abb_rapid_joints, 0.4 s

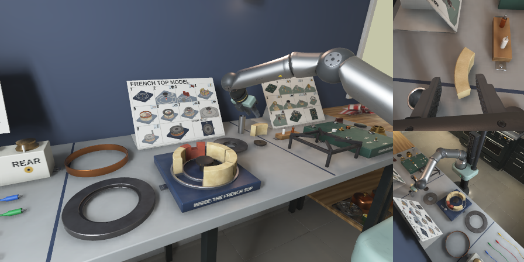R joints -1 56 30 57 111 -89 114, 722 20 973, 12 -70 -71, -98 -18 1, 45. Torso joints 474. Base. Camera -44 668 1236, 85 -39 -34, -42 -91 1
MoveAbsJ [-1.2,56.3,30.2,57.3,111.5,-89.4,114.2], vmax, fine, tool0;
g_MoveTo 45.1;
Set_torso [473.8];
Set_base [0.0,0.0,0.0];

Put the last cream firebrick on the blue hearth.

MoveAbsJ [1.5,58.2,28.9,62.2,110.0,-83.6,118.4], vmax, fine, tool0;
